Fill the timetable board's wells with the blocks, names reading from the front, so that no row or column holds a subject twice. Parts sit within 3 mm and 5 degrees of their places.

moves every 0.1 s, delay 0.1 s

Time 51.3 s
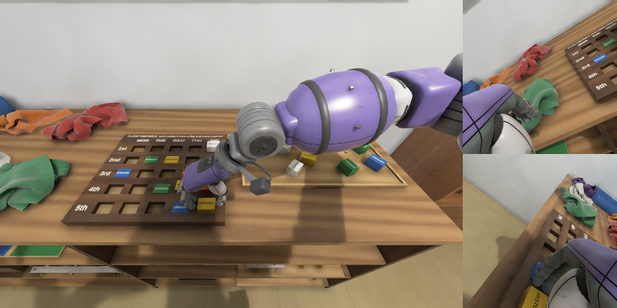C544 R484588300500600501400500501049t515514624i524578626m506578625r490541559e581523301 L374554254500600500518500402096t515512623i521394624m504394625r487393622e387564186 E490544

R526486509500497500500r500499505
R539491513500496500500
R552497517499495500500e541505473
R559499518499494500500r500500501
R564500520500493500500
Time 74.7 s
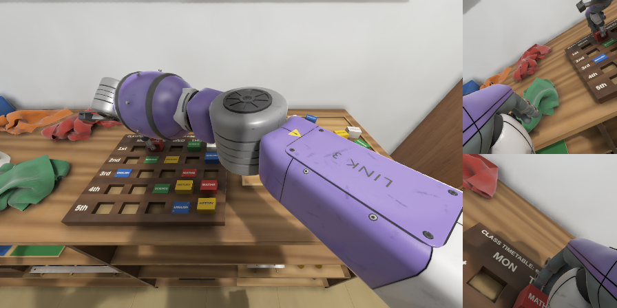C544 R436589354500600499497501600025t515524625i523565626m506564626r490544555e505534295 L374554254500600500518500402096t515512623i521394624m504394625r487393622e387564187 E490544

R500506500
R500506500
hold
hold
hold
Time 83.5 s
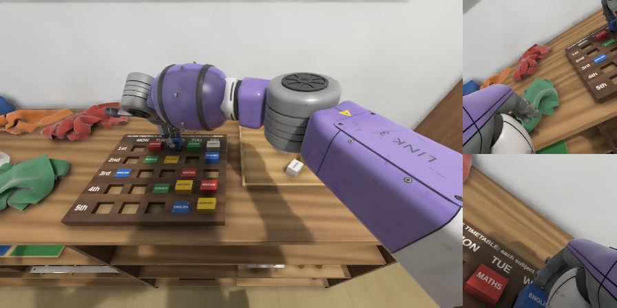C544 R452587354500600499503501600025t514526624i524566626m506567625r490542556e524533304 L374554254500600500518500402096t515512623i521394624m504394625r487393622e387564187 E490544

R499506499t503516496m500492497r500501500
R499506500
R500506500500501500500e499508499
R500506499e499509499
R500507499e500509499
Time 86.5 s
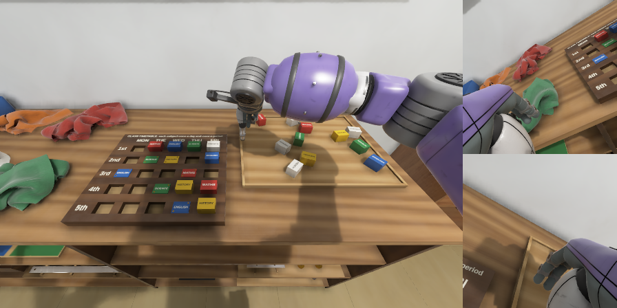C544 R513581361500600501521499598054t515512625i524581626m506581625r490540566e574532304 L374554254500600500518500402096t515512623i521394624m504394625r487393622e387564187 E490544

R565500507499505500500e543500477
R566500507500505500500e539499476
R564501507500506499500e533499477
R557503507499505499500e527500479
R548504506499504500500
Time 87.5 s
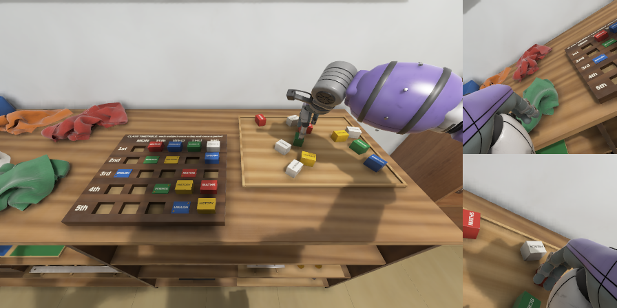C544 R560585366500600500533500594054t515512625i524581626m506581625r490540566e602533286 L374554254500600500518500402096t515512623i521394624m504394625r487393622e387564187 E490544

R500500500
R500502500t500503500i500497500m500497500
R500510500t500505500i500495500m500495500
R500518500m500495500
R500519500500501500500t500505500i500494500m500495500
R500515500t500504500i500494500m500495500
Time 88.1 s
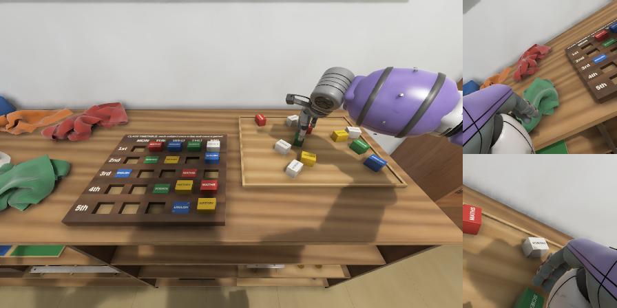C544 R560589366500600500533500594046t515516625i524577626m506577625r490540566e602535286 L374554254500600500518500402096t515512623i521394624m504394625r487393622e387564187 E490544

R499509500t500504500i500494500m500495500
Rt500499500i500499500m500495500
Rt501504499i499497499m500499499
Rt501510498i499495499m500497499r500501498
Rt501516497i499493498m500496498r500500497
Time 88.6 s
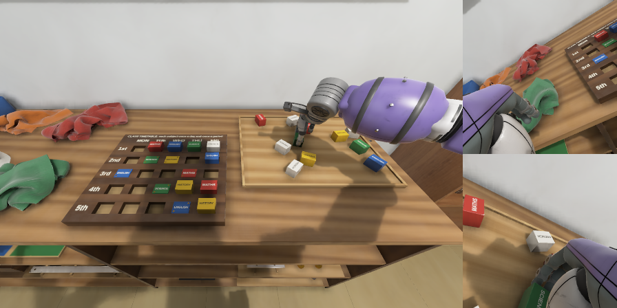C544 R560593366500600500534500594040t515517625i524572626m506572626r490540566e602537286 L374554254500600500518500402096t515512623i521394624m504394625r487393622e387564187 E490544

Rt501516497m500494498
R500498500i499492498r500500497
R500488500r500500497
R499477500500499500500
R495470498500498500500r500500497e502487499
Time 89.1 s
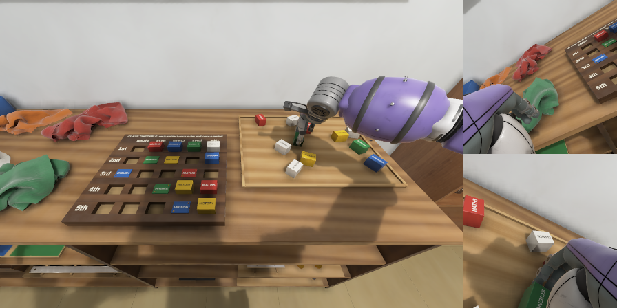C544 R560592366500600500534500594037t515520624i524572625m506572625r490540562e602536286 L374554254500600500518500402096t515512623i521394624m504394625r487393622e387564187 E490544

R488471494500495500500e501486500
R475479488500490500500
R462487482500485500500r500501498
R449493476500480500500
R442498473500477499500
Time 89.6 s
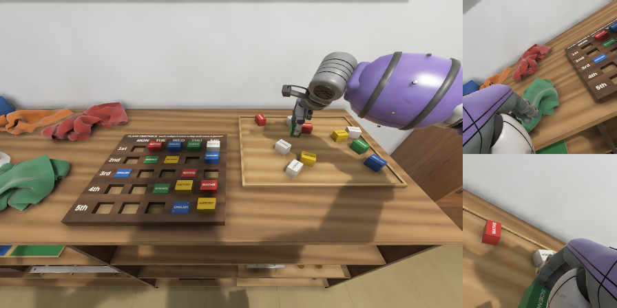C544 R550580361500600501521499598037t515520624i524572625m506572625r490541558e602531287 L374554254500600500518500402096t515512623i521394624m504394625r487393622e387564187 E490544

R437500471500476500500r500501499e485498513
R437500470500476500500e482497515
R437500470500476500500e480499516
R437501470500475500500r500501499e474501518
R439500471500476500500e472500518
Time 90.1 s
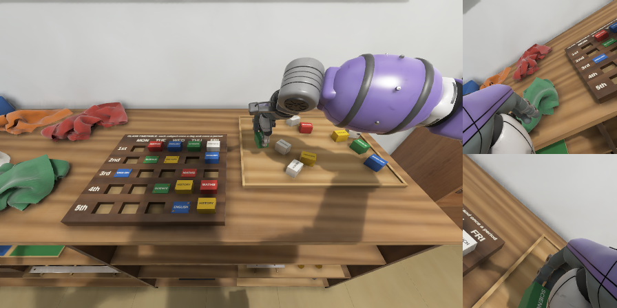C544 R518579346501600501479499598037t515520624i524572625m506572625r490542557e594531293 L374554254500600500518500402096t515512623i521394624m504394625r487393622e387564187 E490544

R438500470500475500500e467501519
R439500471500476500500e466501518
R439499471500476500500e462501517
R439499471500476501500e460501515
R437500470500476501500e456501514
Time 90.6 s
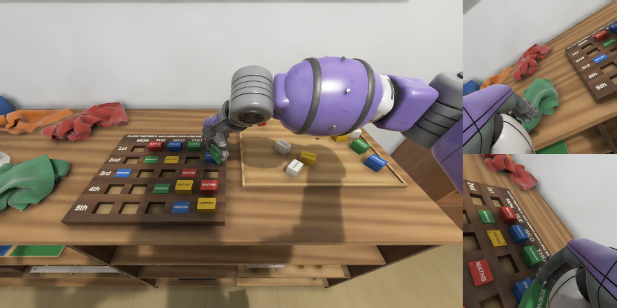C544 R487579331501600502440499580037t515520624i524572625m506572625r490543556e577531303 L374554254500600500518500402096t515512623i521394624m504394625r487393622e387564187 E490544

R438501471500476501500e454501511
R439500471500476500500e451501508
R439499471500476501500e449501505
R438500471500476501500e447502502
R439500471501476501500e446503498
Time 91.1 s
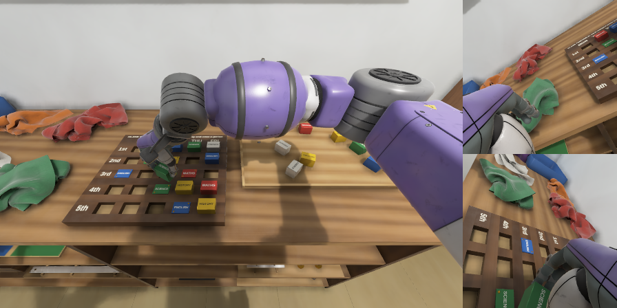C544 R454580316500600502411499546037t515520624i524572625m506572625r490543556e551532308 L374555254500600500518500402096t515512623i521394624m504394625r487393622e388564187 E490544

R439500471501476501500e446504494
R446505475500479501500e449508490
R455511479500482501500e456511488
R469518486500488501500e470513490
R481522491500493501500e482514493
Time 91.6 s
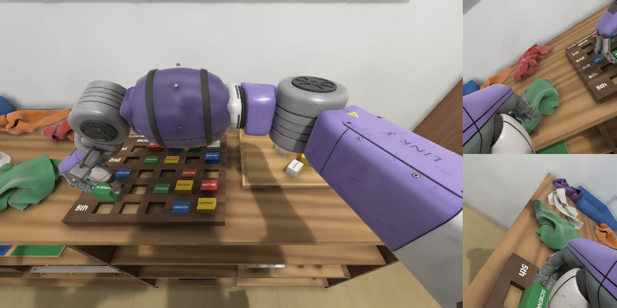C544 R425581302498600502400498509037t515520624i524572625m506572625r490543556e525535305 L374554254500600500518500402096t515512623i521394624m504394625r487393622e388564187 E490544

R492516497500497501500
hold
R500501501
hold
R500501500
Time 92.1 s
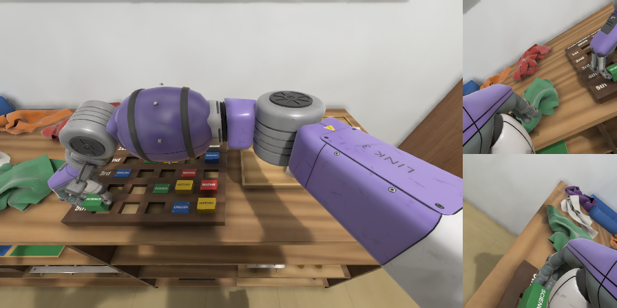C544 R420587300497600502400497502037t515520624i524572625m506572625r490543556e520538303 L374554254500600500518500402096t515512623i521394624m504394625r487393622e387564187 E490544

R500502500499500499500
R501504500498500497500
R500506500
R500506500
R500506501
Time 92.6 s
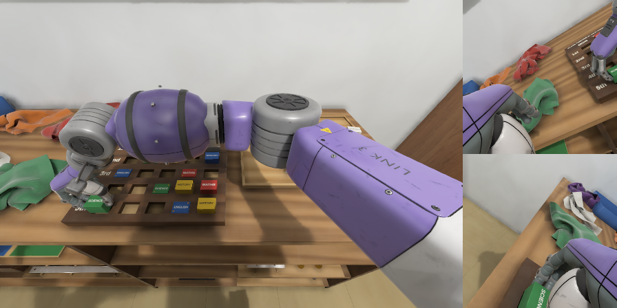C544 R420589300500600500400500502037t515520624i524572625m506572625r490543556e519539302 L374554254500600500518500402096t515512623i521394624m504394625r487393622e387564187 E490544

R500506501
R500506500
R500505500
R500503500t500515497i500492499
hold
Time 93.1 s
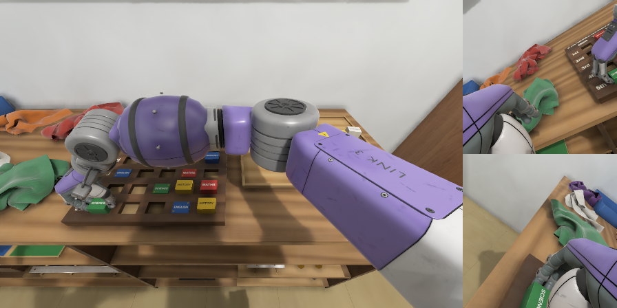C544 R420592300500600500400500502037t515520624i524572625m506572625r490543556e518541302 L374554254500600500518500402096t515512623i521394624m504394625r487393622e387564187 E490544

hold
Rt500514498i499493499
R500501500t500507499i500497499m500497499
Rt501500500i500501500m500501500
Rt500499500
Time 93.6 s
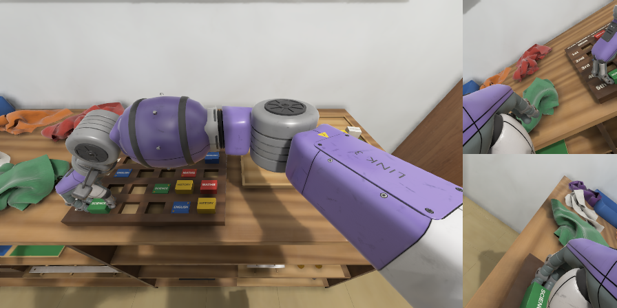C544 R420592300500600500400500502038t514519624i524572625m506573625r490543556e518541302 L374554254500600500518500402096t515512623i521394624m504394625r487393622e387564187 E490544

R500500500t500499500i500502500m500502500
R500498500t500498500i500502500m500502500
R500495500t500497500i500503500m500503500
R500489500t500496500i500506500m500504500r500498504
R501484500t500498500i499505500r500497506
R506480502i499503500r500497507
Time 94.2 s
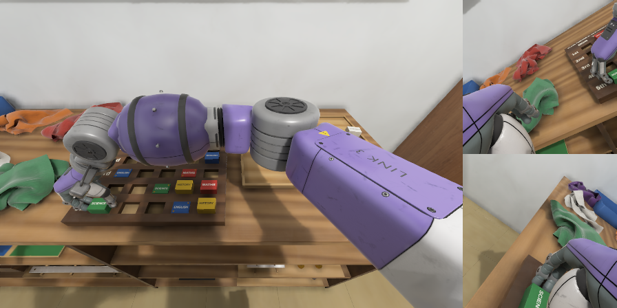C544 R420590300500600500400500502046t515515624i525576626m506577625r490542557e518540302 L374554254500600500518500402096t515512623i521394624m504394625r487393622e387564187 E490544

R512480506500498500500m500501500r500499506
R525485512499496500500e523492509
R537491517499493500500
R549496522500491500500r500500501
R557499526500490499500
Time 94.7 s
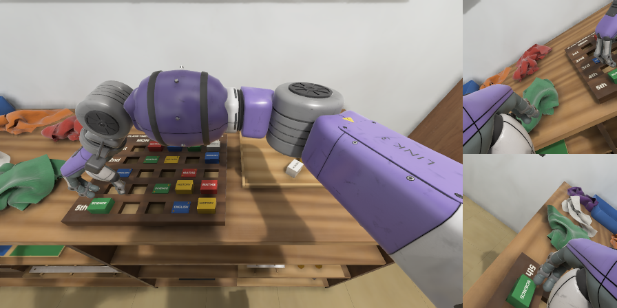C544 R429582304500600500400500497050t515514624i524579625m506579625r490540565e528536306 L374554254500600500518500402096t515512623i521394624m504394625r487393622e387564187 E490544

R560500527500490499500e551505505
R561501528499489499500e551506501
R560501527499489500500e547506498
R561501528499489500500e543506496
R560501527500490499500e539504494
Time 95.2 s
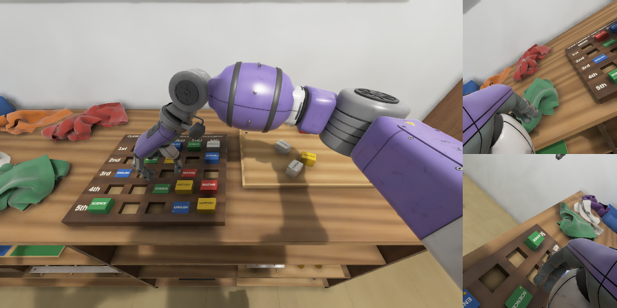C544 R460581318500600500402500478050t515514624i524579625m506579625r490540566e554539308 L374554254500600500518500402096t515512623i521394624m504394625r487393622e387564187 E490544

R560500528500490499500e534503493
R562500528500489499500e532501492
R561501528499489499500e525500493
R561501528499489499500e521500493
R560501528500489499500e517498494
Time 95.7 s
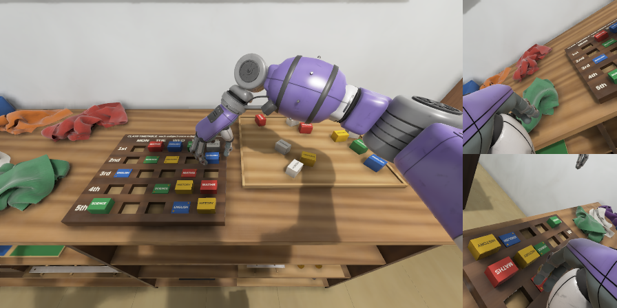C544 R491581332500600500408500460050t515514624i524579625m506579625r490540566e572541304 L374554254500600500518500402096t515512623i521394624m504394625r487393622e387564187 E490544

R559500527500490499500e512497496
R560500528500490499500e508496497
R561500528500489499500e502493500
R559501527500489500500e497491502
R553502524500491499500
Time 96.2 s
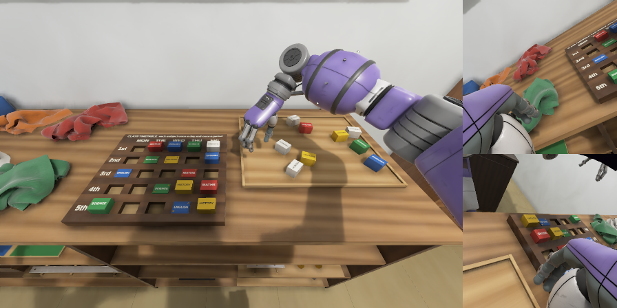C544 R522582346500600500417500444050t515514624i524579625m506579625r490540566e578539302 L374554254500600500518500402096t515512623i521394624m504394625r487393622e387564187 E490544

R544505520500492499500
R532508515500494499500
R519511509500497498500
R509508504500499498500
hold
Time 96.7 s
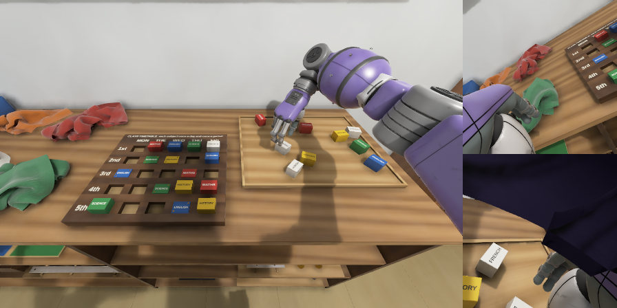C544 R543584355499600500425499434050t515514624i524579625m506579625r490540566e573537304 L374554254500600500518500402096t515512623i521394624m504394625r487393622e387564187 E490544

R500501500
hold
R500502501t500503500i500497500m500498500
R500510501t500505500i500495500m500496500
R499518501i500495500m500495500
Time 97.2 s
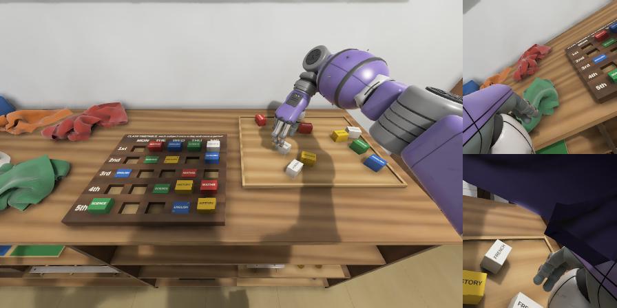C544 R543585356500600500425500434049t515515624i524579626m506579625r490540566e572537304 L374554254500600500518500402096t515512623i521394624m504394625r487393622e387564187 E490544

R499520500t500504500i500495500m500496500
R500515500t500504500i500495500m500496500
R500509500t500504500i500495500m500496500
Rt500504500i500495500m500496500
R500500500t500504500i500494500m500496500
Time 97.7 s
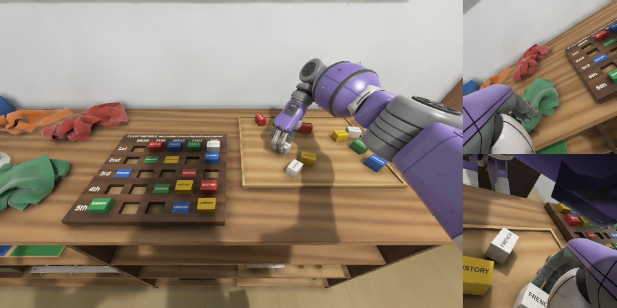C544 R543593356500600500425500434035t515522624i524571626m506572625r490540566e570541304 L374554254500600500518500402096t515512623i521394624m504394625r487393622e387564187 E490544

Rt500504500i500494500m500496500
Rt500504500i500494500m500496500
Rt500499500i500500499m500496501
Rt501502499i500497499m501500500
Rt501509498i499495499m500498499
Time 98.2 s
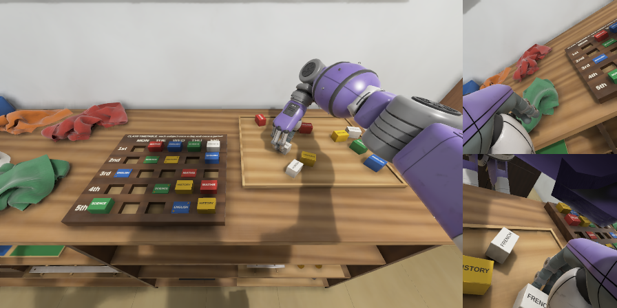C544 R543593356500600500425500434027t514524625i524565626m506567625r490540566e571541304 L374554254500600500518500402096t515512623i521394624m504394625r487393622e387564187 E490544

R500498500t501515497i499493499m500497498r500500497
R500488500t501517497i499491498m499494498
R499478500t502515496r500500497
R495472498500503500500i499490497m499493497r500500497
R489472496500508500500
